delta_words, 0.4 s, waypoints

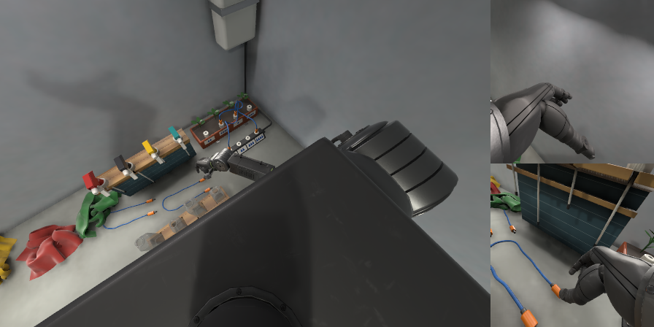R -206 726 272, -27 91 -31, -76 -1 65, 18, tips 13 18 105, 13 60 106, 5 37 62, -8 34 56, -18 33 50. L -446 73 100, 3 31 95, 100 3 -5, 81, tips 13 10 103, 18 -89 104, 3 -89 105, -11 -90 102, -24 -88 86. Base. Head -34 66. Camera 783, 0 91 41, 100 0 0

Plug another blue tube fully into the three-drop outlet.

R left 6 down 42 near 6 tipaway 2 cw 1 tipleft 2 close 1t500499500i500500500m500500500r500500500l500500500 B500500500
